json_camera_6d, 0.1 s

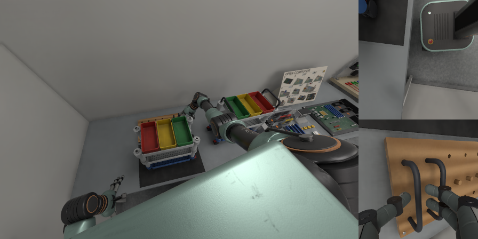R 22 3 921, -49 59 64, -84 -13 -52, 21, tips 0 -20 145, 12 18 147, -12 19 146. L -270 387 572, 14 49 86, 29 81 -51, 126, tips 0 102 126, 12 -102 129, -12 -101 130. Base. Head -23 55. Camera 828, 0 -57 -82
{"right": {"position": [0.022, 0.003, 0.921], "rotation": [0.224, 0.795, -0.564, -0.844, -0.131, -0.521], "gripper": 0.021, "thumb": [0.000, -0.020, 0.145], "index": [0.012, 0.018, 0.147], "middle": [-0.012, 0.019, 0.146]}, "left": {"position": [-0.270, 0.387, 0.572], "rotation": [0.947, -0.319, 0.030, 0.290, 0.812, -0.506], "gripper": 0.126, "thumb": [0.000, 0.102, 0.126], "index": [0.012, -0.102, 0.129], "middle": [-0.012, -0.101, 0.130]}, "base": [0.000, 0.000, 0.000], "head": [-0.402, 0.960]}

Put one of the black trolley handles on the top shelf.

{"right": {"position": [0.022, 0.003, 0.921], "rotation": [0.224, 0.795, -0.564, -0.844, -0.131, -0.521], "gripper": 0.012, "thumb": [0.000, -0.015, 0.145], "index": [0.012, 0.013, 0.147], "middle": [-0.012, 0.015, 0.146]}, "left": {"position": [-0.270, 0.387, 0.572], "rotation": [0.947, -0.319, 0.030, 0.290, 0.813, -0.506], "gripper": 0.126, "thumb": [0.000, 0.101, 0.126], "index": [0.012, -0.102, 0.129], "middle": [-0.012, -0.101, 0.129]}, "base": [0.000, 0.000, 0.000], "head": [-0.401, 0.960]}
